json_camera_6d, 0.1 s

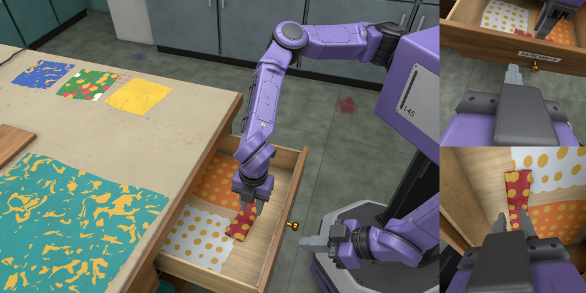R 85 160 900, 5 70 71, -93 -24 30, 32. L 202 229 792, -73 21 65, 38 -67 64, 0. Camera 1510, -4 -71 -71
{"right": {"position": [0.085, 0.160, 0.900], "rotation": [-0.377, 0.669, -0.640, -0.925, -0.239, 0.295], "gripper": 0.032}, "left": {"position": [0.202, 0.229, 0.792], "rotation": [-0.564, -0.716, -0.413, 0.378, -0.668, 0.641], "gripper": 0.000}}

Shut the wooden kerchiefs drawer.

{"right": {"position": [0.083, 0.126, 0.865], "rotation": [-0.377, 0.668, -0.641, -0.925, -0.239, 0.295], "gripper": 0.032}, "left": {"position": [0.192, 0.225, 0.796], "rotation": [-0.564, -0.715, -0.413, 0.378, -0.668, 0.640], "gripper": 0.000}}
